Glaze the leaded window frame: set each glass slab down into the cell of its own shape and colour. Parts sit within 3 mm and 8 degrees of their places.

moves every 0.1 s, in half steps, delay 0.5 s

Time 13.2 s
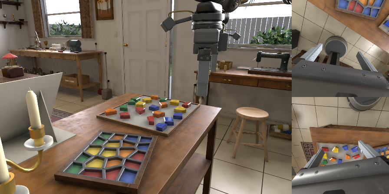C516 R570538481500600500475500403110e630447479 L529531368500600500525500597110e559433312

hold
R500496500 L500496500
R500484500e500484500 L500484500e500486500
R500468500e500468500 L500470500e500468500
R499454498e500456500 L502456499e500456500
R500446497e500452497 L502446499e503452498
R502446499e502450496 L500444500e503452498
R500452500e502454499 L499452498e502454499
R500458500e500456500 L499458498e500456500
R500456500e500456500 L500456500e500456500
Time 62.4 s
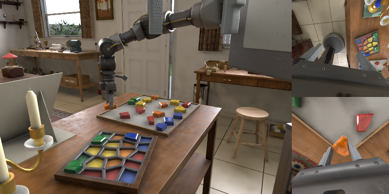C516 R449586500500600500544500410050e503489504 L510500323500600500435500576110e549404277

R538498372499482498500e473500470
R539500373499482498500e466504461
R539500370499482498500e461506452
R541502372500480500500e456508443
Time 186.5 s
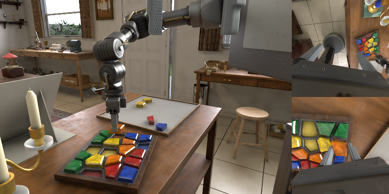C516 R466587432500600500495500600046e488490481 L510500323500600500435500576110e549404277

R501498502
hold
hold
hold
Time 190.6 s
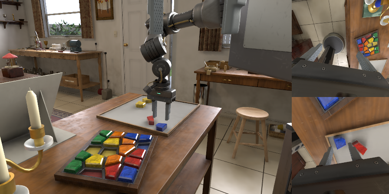C516 R511586455500600500414500551049e510491510 L510500323500600500435500576110e549404277

R500536503
R500528500e495508494
R499520498e495506494
hold
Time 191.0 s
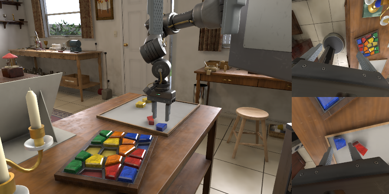C516 R512588455500600500414500550053e510491510 L510500323500600500435500576110e549404277

hold
R501500502
hold
hold
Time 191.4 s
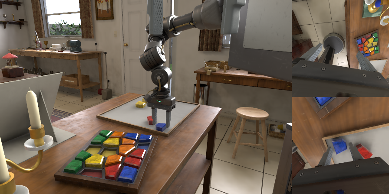C516 R511596455500600499414500550053e510495509 L510500323500600500435500576110e549404277

R500500500500500500460
R500500500500500500460
R500498500500500500460
R502498499500500500460
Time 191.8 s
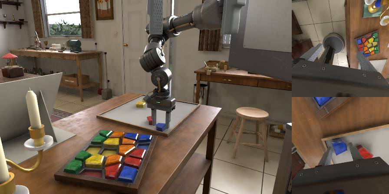C516 R511596456500600499414500550053e510496509 L510500323500600500435500576110e549404277

R502500499500500500490
R500500500500500500490
R500494500501500502490
R500482500
R500468500
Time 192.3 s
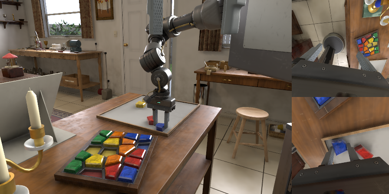C516 R511596456500600499414500550039e511496510 L510500323500600500435500576110e549404277

R500456500502500499500
R498454491502498499500
R488462476502494499500
R478472454500490500500
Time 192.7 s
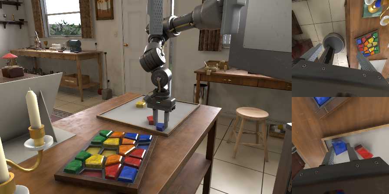C516 R511596456500600500414500551039e511496510 L510500323500600500435500576110e549404277

R469478430500484500500
R460486409500482500500
R452496393500482500500e417498387
R449504387500482500500e425502378
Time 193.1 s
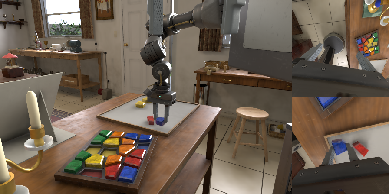C516 R511588455500600500413500550039e510492510 L510500323500600500435500576110e549404277

R451510385500480500500e437506384
R458514400500482500500e455512403
R467516424498486501500e472512425
R478512451498490501500
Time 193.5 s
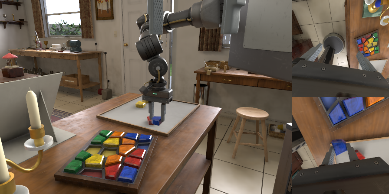C516 R506583442500600500409500541039e498490497 L510500323500600500435500576110e549404277

R491506479
hold
hold
hold
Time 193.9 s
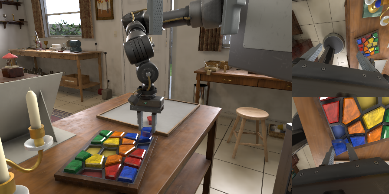C516 R496585420500600501404500529039e484491474 L510500323500600500435500576110e549404277

R500514500
R498528501
R500532503
R500522503
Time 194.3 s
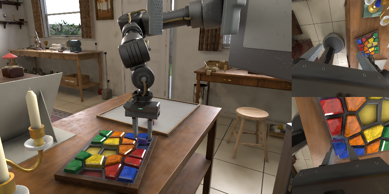C516 R493587414500600500403500525039e483493468 L510500323500600500435500576110e549404277

R501516502
R502514499
R502514499
R500510500
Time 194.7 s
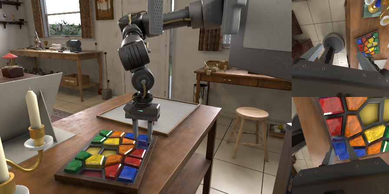C516 R493590414500600500403500525039e483495468 L510500323500600500435500576110e549404277

R500504500500498500500
hold
hold
hold
